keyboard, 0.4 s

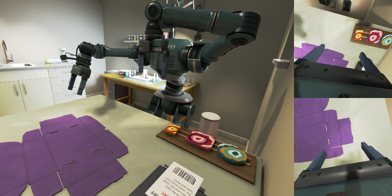R -348 197 655, -27 92 -30, -73 1 69, 110. L 23 80 569, 0 100 0, 76 0 -65, 110. Base. Camera 342, 1 32 95, 100 -4 0

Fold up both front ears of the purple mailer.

R> d5 f5 w6 i2 e2 l2
